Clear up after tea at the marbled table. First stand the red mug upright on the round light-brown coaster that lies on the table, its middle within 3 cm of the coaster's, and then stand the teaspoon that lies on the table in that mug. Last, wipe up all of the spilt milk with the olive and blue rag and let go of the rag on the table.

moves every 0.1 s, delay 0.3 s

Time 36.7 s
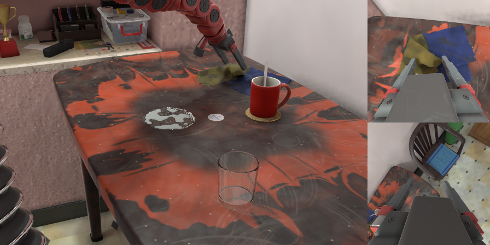C527 R542510361547587485441519421080e466475371 L547625597546579541566500425069e481554537

L497507500
L497514500500500501500
L497521500
L498521499
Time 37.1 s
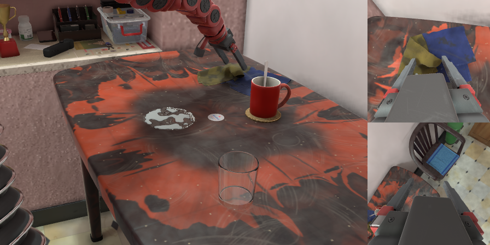C527 R542510361547587485441519421080e466475371 L547625597546579541566500425069e482553536

L499517500
L497515499
L499508499
hold
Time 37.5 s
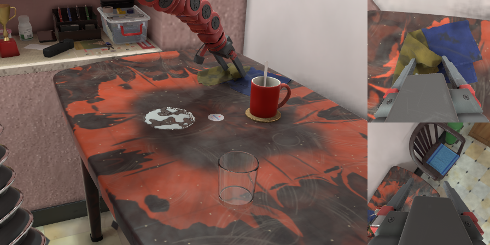C527 R542510361548587485441519421080e466475371 L547632597546579541566500425069e485554537

hold
L499498499500500500490
L499498500500500500490
L499499500500500500490
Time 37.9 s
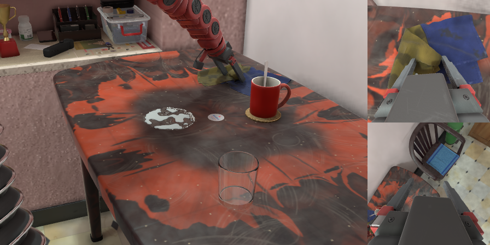C527 R542510361548587485441519421080e466475371 L547636597546579541566501425070e487553539

L499499500500500499490
L499499499500500499490
L499499499500500500490
L499498499500500500490
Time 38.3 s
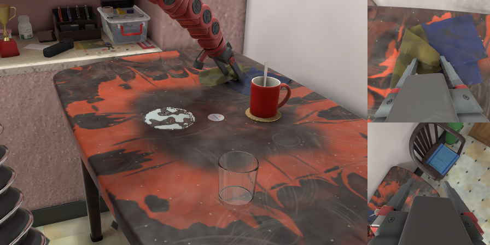C527 R542510361547587485441519421080e466475371 L547636597545579541566501425057e487553539

L499498499500500500490
L499499499500500500490
L499499499500500500490
L499498499500500500490
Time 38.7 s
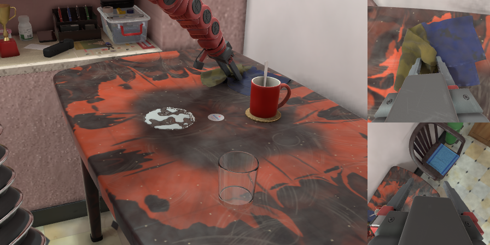C527 R542510361548587485441519421080e466475371 L547635597546579541566501425040e487553539

L498499499500500500490
L499499499499500500490
L499499500500500500494
L499499500500500500495
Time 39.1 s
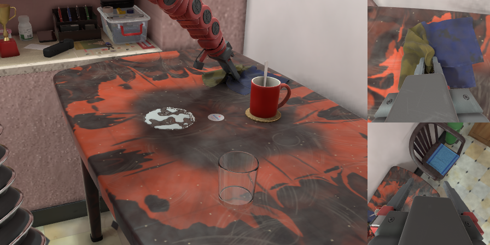C527 R542510361547587485441519421080e466475371 L547635597546579541566501425014e487553539

hold
hold
hold
L498499499500500500490
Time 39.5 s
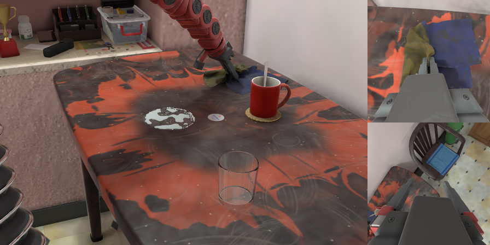C527 R542510361548587485441519421080e466475371 L547635597546579541566501425005e487553539

hold
hold
hold
hold
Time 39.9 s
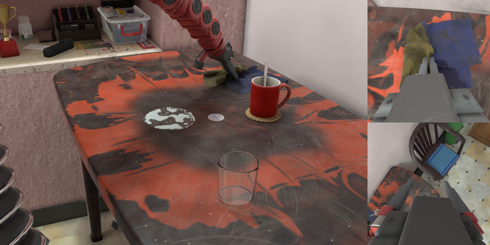C527 R542510361547587485441519421080e466475371 L547635597546579541566501425005e487553539

L497499499499500500500
L488501491497499502500
L476502481495499504500
L462505469493498507500
